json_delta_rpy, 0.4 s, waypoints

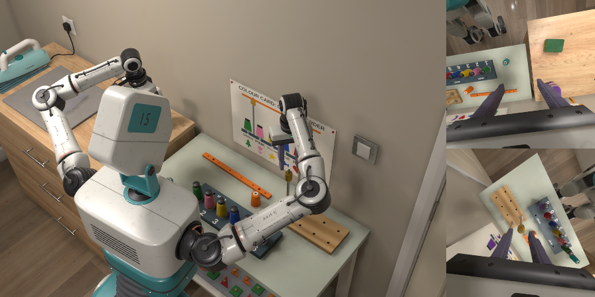R 510 -228 301, 0 -1 -100, -68 74 -1, 42. L 441 311 328, 9 -1 -100, 14 99 0, 90. Base. Camera -547 -761 1554, 57 43 -70, 56 -83 -6

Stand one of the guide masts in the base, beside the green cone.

{"right": {"position": {"x": -1.7, "y": -0.5, "z": -57.5}, "rotation": {"roll": 0.3, "pitch": 0.4, "yaw": 0.0}}, "left": {"position": {"x": -0.3, "y": 0.1, "z": -0.1}}}
